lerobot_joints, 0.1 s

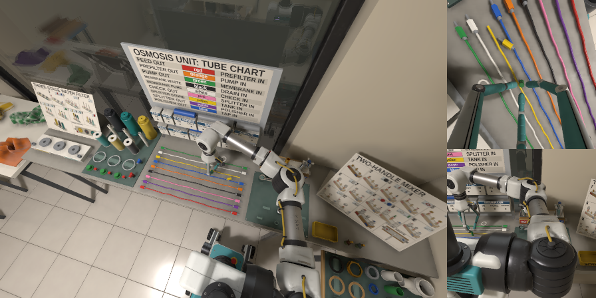R joints 87 -8 -84 70 -99 95 128, 463 237 46, 0 0 -100, -64 77 0, 23, tips 0 -18 200, 16 9 200, -16 9 199. Torso joints 311. Base. Camera 98 23 975, 47 18 -86, 36 -93 0
{"j1.pos": 87.3, "j2.pos": -8.0, "j3.pos": -83.5, "j4.pos": 70.1, "j5.pos": -98.8, "j6.pos": 94.7, "j7.pos": 127.6, "grip.pos": 13, "thumb_x.pos": 0.0, "thumb_y.pos": -18.0, "thumb_z.pos": 199.5, "index_x.pos": 15.5, "index_y.pos": 8.8, "index_z.pos": 199.5, "middle_x.pos": -15.6, "middle_y.pos": 9.0, "middle_z.pos": 199.4, "t1.pos": 311.4, "forward.pos": 0.0, "left.pos": 0.0, "turn_left.pos": 0.0}

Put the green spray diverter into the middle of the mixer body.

{"j1.pos": 86.3, "j2.pos": -7.7, "j3.pos": -84.3, "j4.pos": 70.3, "j5.pos": -99.5, "j6.pos": 93.8, "j7.pos": 127.6, "grip.pos": 13, "thumb_x.pos": 0.0, "thumb_y.pos": -18.0, "thumb_z.pos": 199.5, "index_x.pos": 15.9, "index_y.pos": 8.9, "index_z.pos": 199.6, "middle_x.pos": -15.8, "middle_y.pos": 8.8, "middle_z.pos": 199.6, "t1.pos": 311.4, "forward.pos": 0.0, "left.pos": 0.0, "turn_left.pos": 0.0}
